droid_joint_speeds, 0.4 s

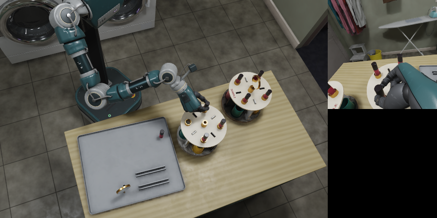R joints 49 18 -44 97 11 -75 103, 686 13 1034, 47 58 -67, 78 -63 -1, 6, tips 15 31 124, 16 59 125, 6 45 63, -10 42 56, -22 41 51. Torso joints 719. Base. Camera 853 -566 2175, -23 35 -91, 75 66 7

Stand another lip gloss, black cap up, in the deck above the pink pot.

[-0.02, 0.00, 0.00, -0.01, -0.02, 0.03, 0.00, 1.00, 0.000, 0.000, 0.000, 0.000, 0.000, 0.000, 0.000, 0.000, 0.000, 0.000, 0.000, 0.000, 0.000, 0.000, 0.000, 0.000, 0.000, 0.000, 0.000]
